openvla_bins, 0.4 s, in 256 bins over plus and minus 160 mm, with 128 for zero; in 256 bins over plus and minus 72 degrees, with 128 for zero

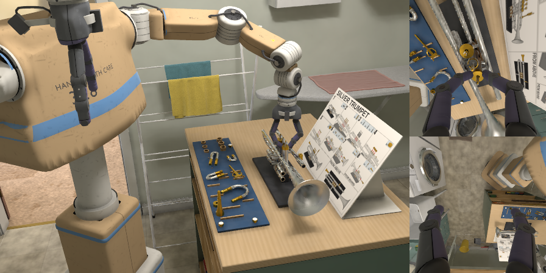R -186 -62 635, 6 89 44, -17 -43 89, 126, tips 0 -74 146, 0 74 147. L 271 26 1331, 6 89 45, 99 2 -16, 15, tips 0 16 145, 0 -16 145. Base. Camera 784, -6 -89 -44

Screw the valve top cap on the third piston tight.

128 129 127 128 128 128 255 128 128 128 128 128 128 128 128 127 130 166 147 8 128 142 133 128 108 137 128 128 128
